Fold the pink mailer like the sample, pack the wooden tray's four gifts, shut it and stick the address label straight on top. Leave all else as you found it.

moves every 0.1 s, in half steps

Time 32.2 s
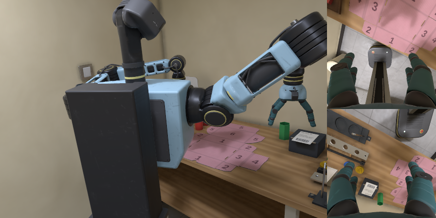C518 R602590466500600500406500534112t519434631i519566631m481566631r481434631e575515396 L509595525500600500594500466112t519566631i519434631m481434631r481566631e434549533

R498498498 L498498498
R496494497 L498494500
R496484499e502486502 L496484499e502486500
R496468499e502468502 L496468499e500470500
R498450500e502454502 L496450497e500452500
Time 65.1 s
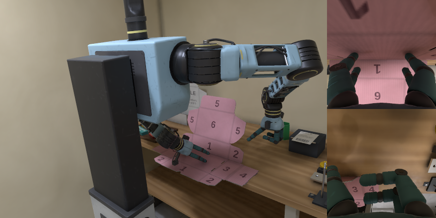C518 R599630497500600500569500428055t519408615i519479585m481479585r481408615e592533434 L522645525557564552432500574100t519558631i519442632m481442631r481558631e447578549

hold
hold
R483480494500500498500t500526514i500531539m500531539r500537516 L500504502t501488500i500509500m500511500r500489500
R464458483503500496500t500538516i500552546m500552546r500538516 L500486502t500487500i500512500m500512500r500487500
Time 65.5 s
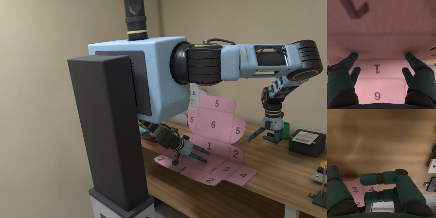C518 R599630497500600500569500428052t519413619i519481593m481481593r481413620e592533434 L522645525556564552432500573100t519558631i519442631m481443631r481556631e447578549

R439428472505500493500 L496474499m500512500r500488500
R418414465509500491500t500520503i500535516m500535516r500518502 L485466492t500487500i500513500m500511500r500488500
R395430470513500494500t500513500r500514500 L457480474498498502500t500488500i500512500m500512500r500488500e485498506
R377464481516498498500t500512500r500513500 L431496458495500503500t500488500i500512500m500512500r500488500e476504499
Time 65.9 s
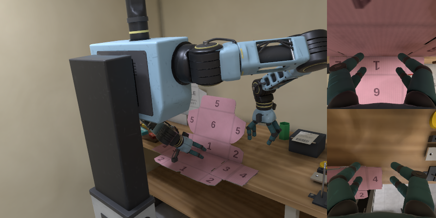C518 R588618493505600505569500428064t519449631i519529631m481529631r481448631e593525424 L520641524555565552431500572068t519540631i519456631m481458631r481540631e446577550

R366494490518498502500t500513500r500513500 L414510450495500505500t500488500i500512500m500512500r500488500e469510494
R361510499520498505500t500513500r500513500 L406512447495500505500t500488500i500512500m500512500r500488500e463512489
R368518524515498506500t500512500r500513500 L403512444493498507500t500488500i500512500m500512500r500488500e462514485
R380524552t500503500i500495499m500495499r500505500 L403510442493498507500t500488500i500512500m500512500r500488500e462514485
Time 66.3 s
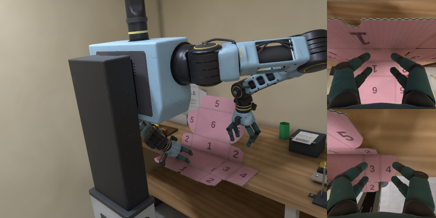C518 R566618493504599515570508429050t519465631i519531631m481531631r481463631e593526425 L506643515553568550431500572039t519525631i519470631m481472631r481527631e440579549

R393528578t500509499i500483497m500483497r500516498 L401510440493500507500t500490500i500512500m500513500r500488500e462514483
R399528591t500503500i500497500m500497500r500504500 L401510442493500507500t500495500i500511500m500506500r500495500e462514481
R400524599t500512498i500489497m500489497r500515497 L401508442493500507500t500497500i500505500m500506500r500495500e455514476
R400522599t500499501i500510502m500510502r500497501 L407510445495500507500t500499500i500501500m500502500r500498500e443514470
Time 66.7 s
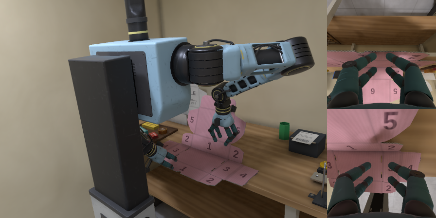C518 R549622507502599516570510430034t519472630i519522630m481522630r481473630e589532445 L489644505550573547431500572018t519517631i519482631m481482631r481517631e433581546

R410536587 L429530456t500491497i500512495m500514495r500486495e454514468
R428556567i500510502m500510502 L455554472497500504500t500499500i500502500m500502500r500499500e474516470
R458588539 L482584487m500499500e498518471
R486610514t500499500 L500598498i500497502e514520474
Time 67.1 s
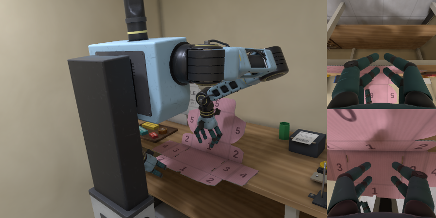C518 R536630520502599516570510429045t519470631i519530631m481530631r481470631e580539461 L480652500548574546431500572011t519513630i519486630m481488630r481512630e428584541

R502612498 L520584517
R507598493 L536556531500500500500
R505570495 L543528540
R503544496 L541512540
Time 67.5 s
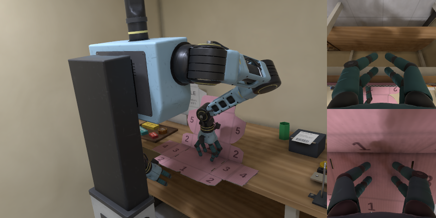C518 R536647520502599516570510429046t519469631i519531631m481531631r481469631e575549463 L485663504548574546431500572014t519515631i519485631m481485631r481515631e431585539

L527504528
R500524498
hold
Rm500503503
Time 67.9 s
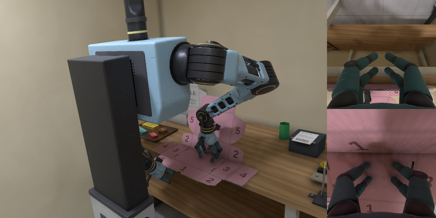C518 R536647520503599515571508430046t519469631i519531631m481529628r481469631e575549463 L488664507548574546431500572014t519515631i519485631m481485631r481515631e432584541

Rm500503504
Rm500504505
L498486498
Rm500505505 L493460493
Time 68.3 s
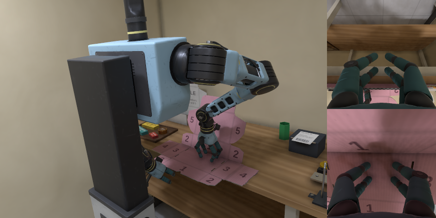C518 R536647520503599514571508430046t519469631i519531631m481529629r481469631e575549463 L488663507548574546431500572014t519515631i519485631m481485631r481515631e432584541

Rm500505505 L497432495500500498500e491484521
L505410507503500496500e492478529
Rm500506505 L520408519500500500500e497472538
L528418528490498511500
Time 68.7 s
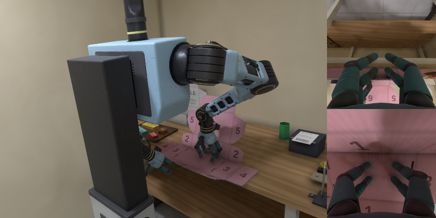C518 R536647520503599514571507430046t519469631i519531631m481529631r481469631e575549464 L489649508548574546431500572014t519515631i519485631m481485631r481515631e430581545

Rm500506504 L534434531479498521500
Rm500507504 L534446533472498530500
L536458533467500534500
L538466535465502534500
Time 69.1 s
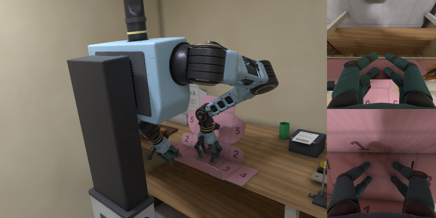C518 R536647520503599514571507430046t519469631i519531631m481530632r481469631e575549464 L494641513534588533430500572014t519515631i519485631m481484631r481515631e430574553

Rm500508503 L540474536463504531500
L539480538460504525500m500501501
L537486537455504520500
L535492537453504518500
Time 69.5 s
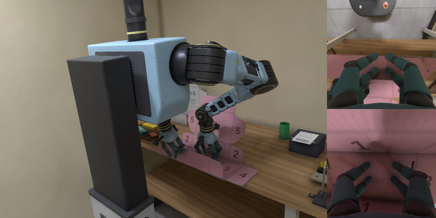C518 R536647520503599514571507430046t519469631i519531631m481530632r481469631e574549464 L499638518521597511432506573014t519515631i519485631m481485632r481516631e431567559

L537502537460504513500m500500499
Rm500508502 L541518540473502506500m500500499r500499499
L538524535
Rm500508502 L527520524
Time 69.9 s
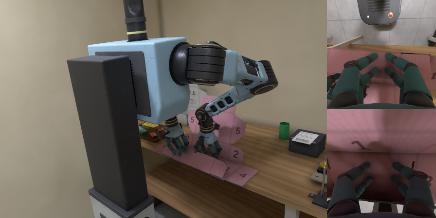C518 R536647520503599514571507430046t519469631i519531631m481531631r481469631e574549464 L504640523516599496432514572014t519515631i519485631m481485631r481515630e432563562

R503524496m500508503 Lr500499500
Rm500508503 L511508506500500500500
L509508505r500499501
Lr500499502
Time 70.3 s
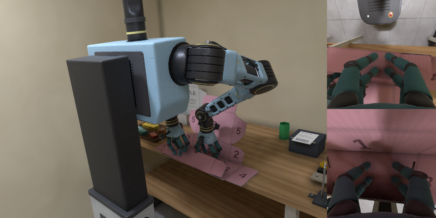C518 R536647520504599514571507430046t519469631i519531631m481531631r481469631e574549464 L504640524516599496432514572014t519515631i519485631m481485631r481515630e433563562

L509508505
Lr500500502
hold
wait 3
Lr500500502
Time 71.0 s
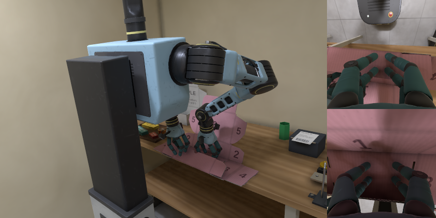C518 R536647520504599514571508430046t519469631i519531631m481531631r481469631e574549464 L504640524516599496432514572014t519515631i519485631m481485631r481515631e433563562

hold
hold
Lr500501501
L502506498499502496500
L490496485500502486500
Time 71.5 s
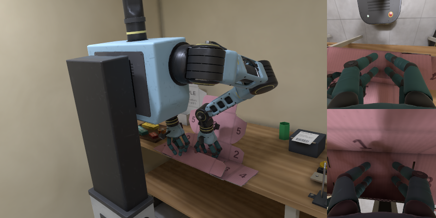C518 R536647520504599514571508430046t519469631i519531631m481531631r481469631e575549464 L504640524516599496432514572014t519515631i519485631m481485631r481515631e432563562

L474492470499502476500e448488497
L459494458500504470500
L442504464501504466500
L424518482501506462500
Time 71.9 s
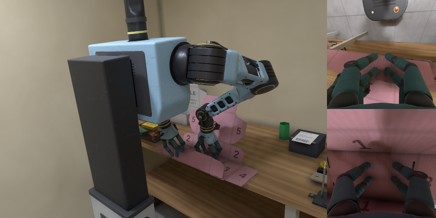C518 R536647520503599514571508430046t519469631i519531631m481531631r481469631e575549464 L499639519531595496436524573014t519515631i519485631m481485631r481515632e423561561

L417528499501506466500r500501500
L426530508500508472500r500500499
L449524507499506480500
L471514504
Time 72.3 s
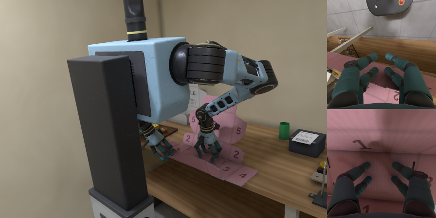C518 R536647520503599514571507430046t519469631i519531631m481531631r481469631e575549464 L487643519547588495444534576014t519515631i519485631m481485631r481515631e407555557

hold
hold
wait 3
L502500498
L504500499
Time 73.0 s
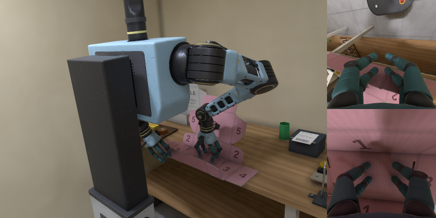C518 R536647520503599514571507430046t519469631i519531631m481531631r481469631e574549464 L486644519549587495445536576014t519515631i519485631m481485631r481515631e405554557

L506500497
L504500499
hold
hold
R501522494515502496500 L484500512503498510500
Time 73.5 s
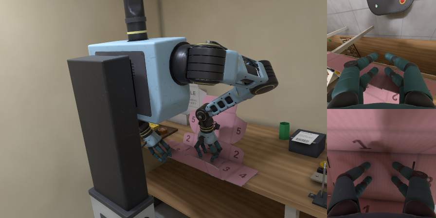C518 R536647520503599514571507430046t519469631i519531631m481531631r481469631e574549464 L486644519549587495445535576014t519515631i519485631m481485631r481515631e406555557

R499522492520502489500 L466498528507496521500
R497522492526502483500 L444496543510494532500
R497522492529500480500e495520495 L432496553511492538500
R499522492529500480500e492522497 L425496559512490542500
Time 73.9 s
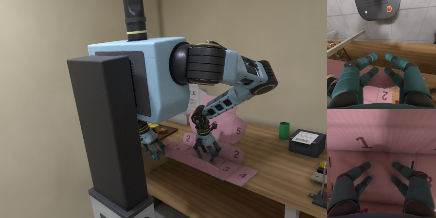C518 R536646519515596524572507431046t519469631i519531631m481530631r481469631e574549464 L477643526534594501437522575014t519515631i519485631m481485631r481515631e404550558

R499522494529500480500m500509504 L425498561512490542500
R501522494529502482500 L434498554511492538500
R501522496528502486500 L445498545510494534500
R504522499521502491500 L468498528507496523500
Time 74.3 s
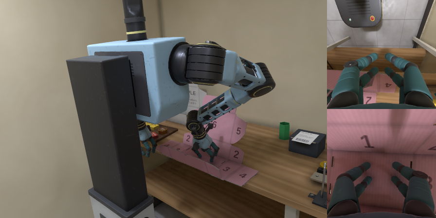C518 R535645519526590536573506432046t519469631i519531631m481531632r481469631e573551465 L465643535514599508432504573014t519515631i519485631m481485631r481515631e401546558

Rm500509503
L497500506
hold
hold
Rm500508502
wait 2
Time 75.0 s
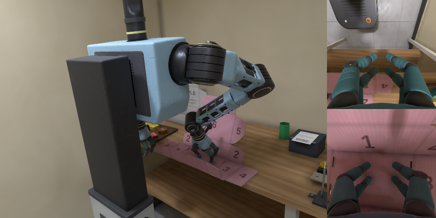C518 R535645519528589537573506432046t519469631i519531631m481532631r481469631e572552465 L463643536510599509431500572014t519515631i519485631m481485631r481515631e401546558

L506502503
hold
hold
hold
hold
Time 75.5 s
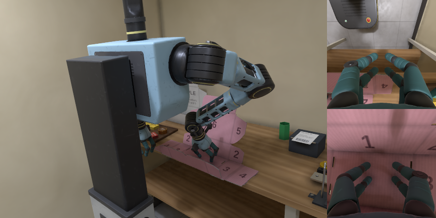C518 R535645519528589537573506432046t519469631i519531631m481532631r481469631e572552465 L464643537510599509431500572014t519515631i519485631m481485631r481515631e402546558

Lt500484496i500492500m500491501r500487495
Lt500478489i500486503m500486503
Rm500507503 Lt500478488i500486503m500486503r500487495
Lt500480486i500486502m500486502r500488494
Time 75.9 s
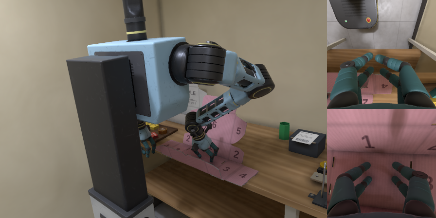C518 R535645519528589537573506432046t519469631i519531631m481532631r481469631e572552465 L464643537510599509431500572004t519492620i519473634m481473633r481502626e402546558

Lt500483484i500485501m500485501r500488493
Lt500486485i500485500m500485500r500488492
R508524501m500507502 Li500485499m500485499r500489492
Li500485499m500485499r500490492
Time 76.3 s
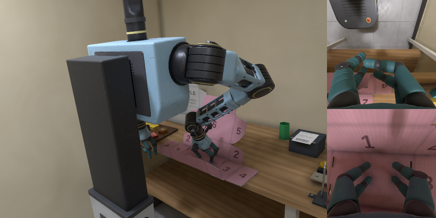C518 R535645519528589537573506432046t519469631i519531631m481531631r481469631e572552465 L464643537510599509431500572004t519476604i519456634m481456634r481489618e402546558

Li500488499r500492493
Rm500506503 Li500491499m500491499r500495494
L504500501i500492499m500493499r500497495
Li500493499m500493499r500498495
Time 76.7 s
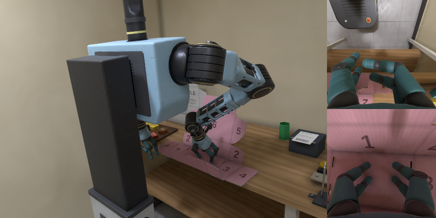C518 R535645519528588537573506432046t519469631i519531631m481531631r481469631e572552465 L464643537510599509431500572015t519476604i519444633m481445633r481482611e402546558

Li500494499r500498495
Li500495499m500495499r500498495
L509504507i500495499m500495499r500498495
L518508519498502502500i500496499r500498495
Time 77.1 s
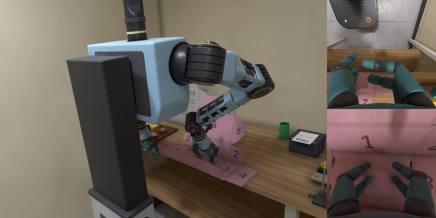C518 R535645519528588537573506432046t519469631i519531631m481531631r481469631e572552465 L464644537510599509431500572022t519476604i519438632m481439632r481480605e402546558

L527514526497504504500i500496499m500496499r500499495
L527516526495504503500i500496499m500497499r500499495
L530514534m500497499r500499495
L533508553m500497500r500499495
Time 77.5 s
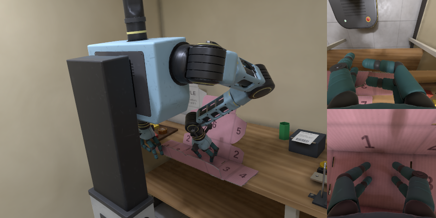C518 R535645519528589537573506432046t519469631i519531631m481531631r481469631e572552465 L468646541509599507432501574025t519476604i519435631m481436631r481479600e405548559

L553502558500500502500r500499495
Rm500506504 L579496545495500505500r500500495
L601492530493500509500m500499500r500500495e583530527
L610494523493500509500m500499500r500500495
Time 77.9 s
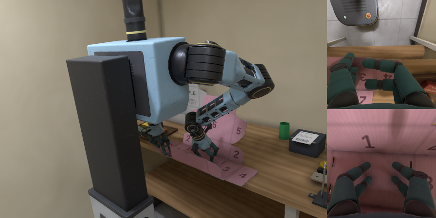C518 R535645519528588537573506432046t519469631i519531631m481532632r481469631e572552465 L480645549506600504433501574026t519476604i519434631m481435632r481478593e412551562

Rm500505503 L606496522r500500495
L598496521m500497499r500500495
L579498497m500496498r500500495
L554504457m500498499r500500495
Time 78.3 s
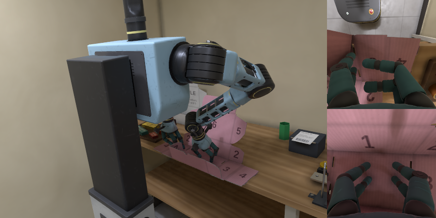C518 R535645519528589537573506432046t519469631i519531631m481531632r481469631e572552465 L495645551503600503433500574024t519476604i519436632m481432631r481478588e426555565

R508526501507500505500 L526508429i500496499m500501500
L500508427
L489506444i500495499
L490502468i500495498
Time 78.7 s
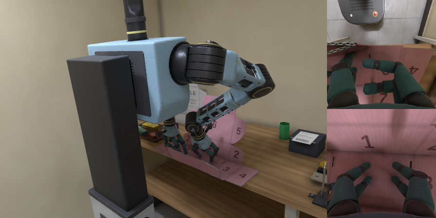C518 R535645519528589537573506432046t519469631i519531631m481531632r481469631e572552465 L496646541504600504432500574027t519476604i519433631m481433631r481478585e430559563

Rm500506502 L496502487
Li500499499
Li500500499
R508524501 Li500501499
Li500503500
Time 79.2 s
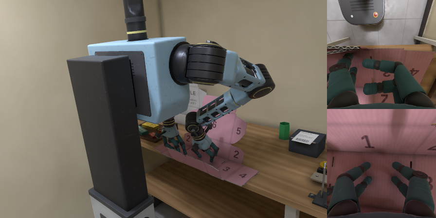C518 R535645519527589537573506432046t519469631i519531631m481531631r481469631e572552465 L495646539504600503432500574028t519476604i519431630m481434631r481478585e429560563

Li500505502
Li500507503
Li500505503
L504500515i500505503
